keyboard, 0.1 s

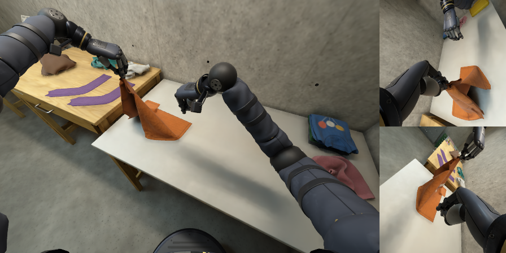R -14 384 422, 0 98 20, -86 -10 50, 0, tips 13 50 117, 25 50 126, 3 50 125, -13 51 122, -28 53 109. L -270 304 543, 13 98 18, -99 14 -5, 0, tips 13 -42 124, 22 -50 126, 5 -48 126, -13 -47 121, -28 -49 109. Base. Head 0 49. Camera 646, 0 75 66, 100 0 0

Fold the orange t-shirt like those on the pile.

R> d3 s5 L> d3 s4 B 5 0 0.3
